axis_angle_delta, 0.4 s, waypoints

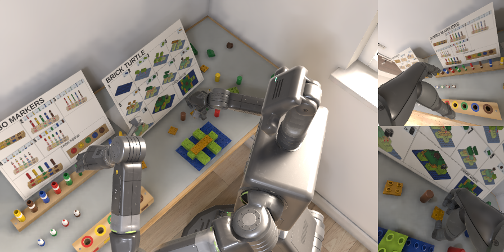R 324 -355 11, 0 0 -100, 86 -51 0, 24, tips 16 20 106, 16 74 108, 6 43 74, -10 41 66, -21 39 60. L 469 136 335, 0 0 -100, -100 0 0, 96, tips 15 12 123, 21 -106 124, 4 -106 125, -13 -107 122, -28 -104 102. Base. Camera 92 596 1455, 14 -51 -85, -95 -32 4

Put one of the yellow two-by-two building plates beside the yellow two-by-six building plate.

right position: 0.0 0.1 -1.6; rotation: -0.32 -0.87 -0.38 0.1; gripper: 2.4; thumb: 0.0 0.0 0.0; middle: 0.0 0.0 -0.1; ring: -0.1 0.0 0.0; little: 0.0 0.0 0.0
left position: 0.0 0.0 0.0
base: 0.0 0.0 0.0
